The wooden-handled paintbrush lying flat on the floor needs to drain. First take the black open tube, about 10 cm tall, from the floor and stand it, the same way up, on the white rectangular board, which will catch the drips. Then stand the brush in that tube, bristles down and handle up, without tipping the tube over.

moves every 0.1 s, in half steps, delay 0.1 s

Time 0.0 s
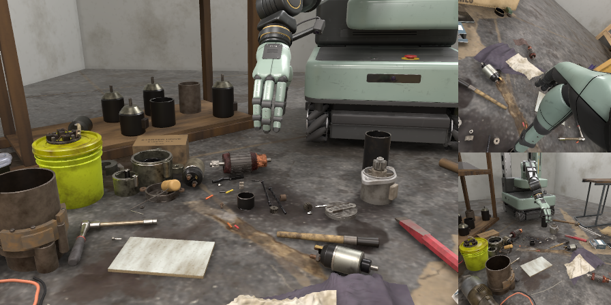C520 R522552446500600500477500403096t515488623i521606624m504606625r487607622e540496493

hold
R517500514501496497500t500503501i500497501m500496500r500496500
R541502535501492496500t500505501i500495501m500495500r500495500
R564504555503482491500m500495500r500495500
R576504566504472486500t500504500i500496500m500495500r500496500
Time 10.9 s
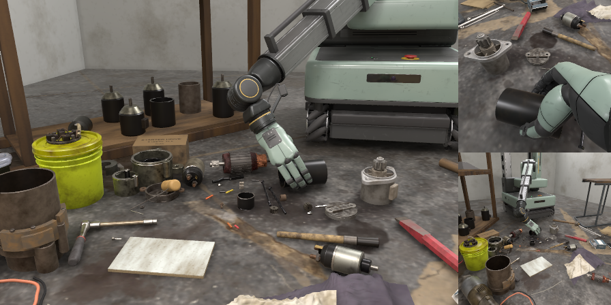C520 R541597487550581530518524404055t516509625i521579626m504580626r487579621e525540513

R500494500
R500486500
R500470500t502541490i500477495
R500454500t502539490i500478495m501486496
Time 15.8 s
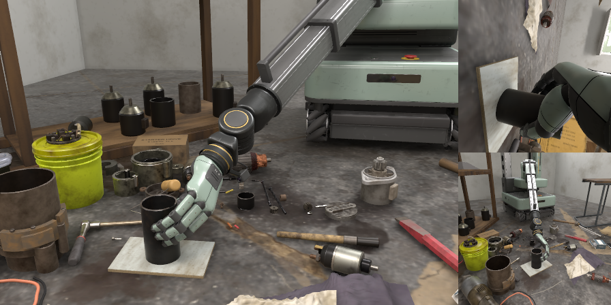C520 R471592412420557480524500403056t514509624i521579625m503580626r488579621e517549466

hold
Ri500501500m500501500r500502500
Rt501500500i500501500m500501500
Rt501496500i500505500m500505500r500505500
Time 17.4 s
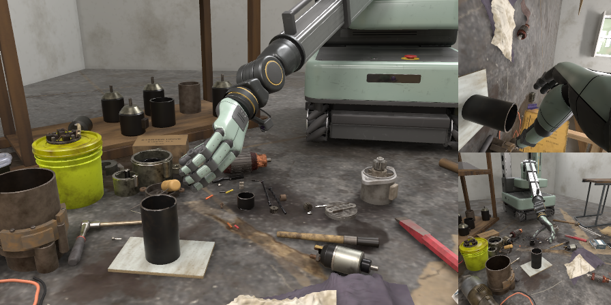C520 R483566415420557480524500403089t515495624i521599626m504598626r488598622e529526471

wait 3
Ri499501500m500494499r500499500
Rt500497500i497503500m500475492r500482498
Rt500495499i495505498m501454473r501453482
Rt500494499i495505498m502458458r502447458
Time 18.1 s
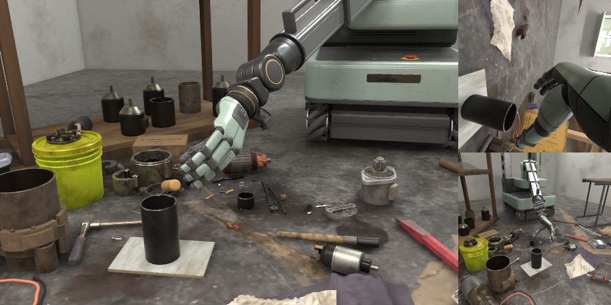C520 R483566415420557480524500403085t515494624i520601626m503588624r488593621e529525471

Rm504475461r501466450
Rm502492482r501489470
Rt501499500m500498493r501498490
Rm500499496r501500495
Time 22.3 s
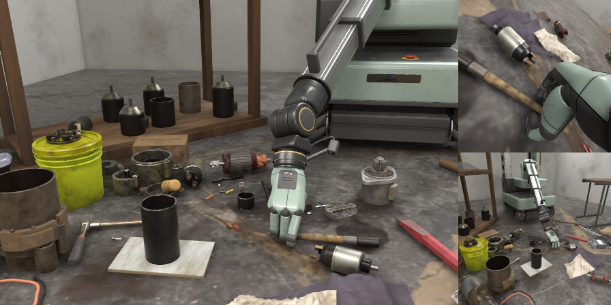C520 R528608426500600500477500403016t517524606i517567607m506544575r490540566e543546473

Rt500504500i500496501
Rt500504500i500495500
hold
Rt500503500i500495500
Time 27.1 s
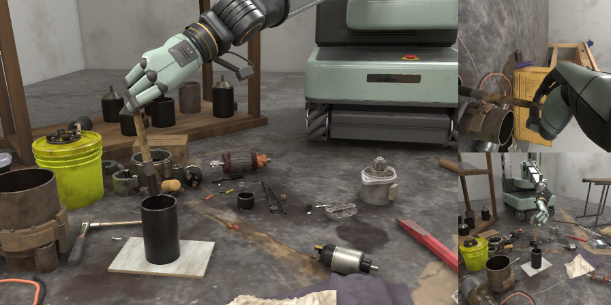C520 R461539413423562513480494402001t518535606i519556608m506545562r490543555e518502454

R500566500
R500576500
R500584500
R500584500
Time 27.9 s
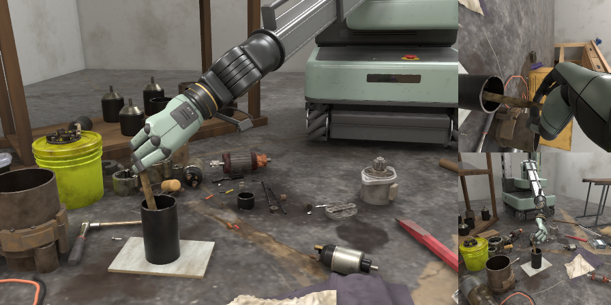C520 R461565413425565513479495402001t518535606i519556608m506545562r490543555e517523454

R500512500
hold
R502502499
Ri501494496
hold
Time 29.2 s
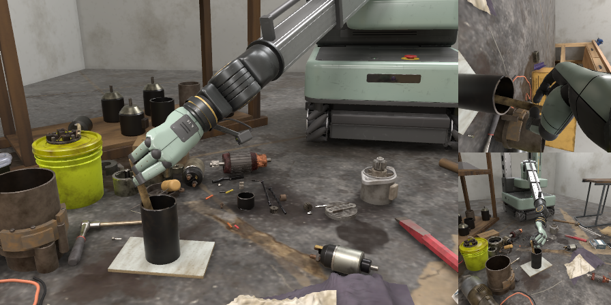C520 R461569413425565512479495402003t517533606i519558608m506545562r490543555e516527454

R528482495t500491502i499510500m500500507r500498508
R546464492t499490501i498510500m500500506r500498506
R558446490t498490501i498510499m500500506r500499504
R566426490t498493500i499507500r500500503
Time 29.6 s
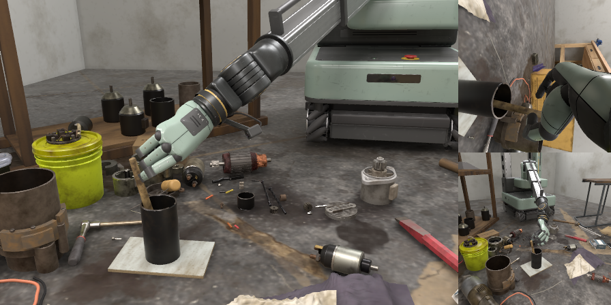C520 R466565412425565512479495402020t516522607i517571608m506544570r490540563e520524453

R568416489t500497499r500500502
R562416489i500502500
R551428490
R530454495
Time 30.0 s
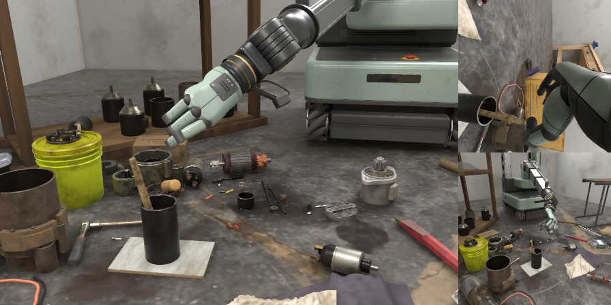C520 R477552411425565512479495402028t516517607i516576608m506544574r490540566e531512452

hold
hold
R500500500
hold
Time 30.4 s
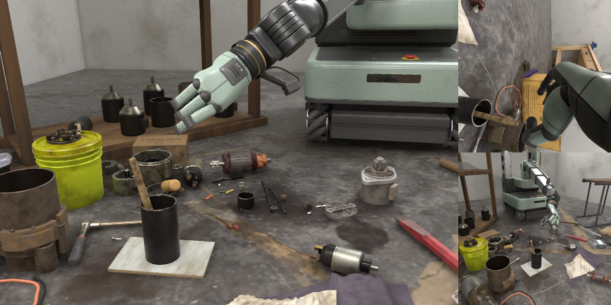C520 R481546410425565512479495402028t516517607i516577608m506544574r490540566e535506452

hold
hold
hold
hold
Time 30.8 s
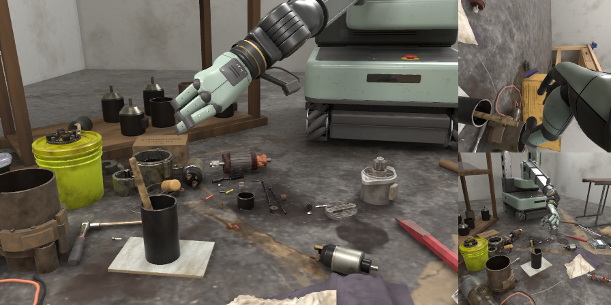C520 R481546410425565512479495402028t516517607i516577608m506544574r490540566e535506452

hold
hold
hold
hold
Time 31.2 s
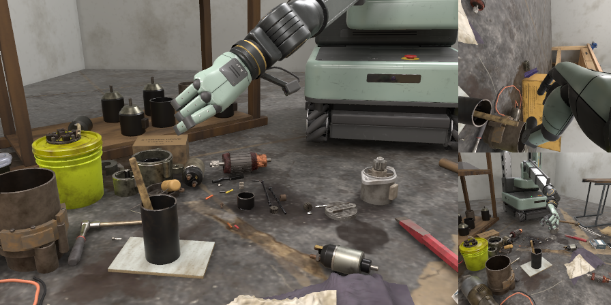C520 R481546410425565512479495402028t516517607i516577608m506544574r490540566e535506452

done
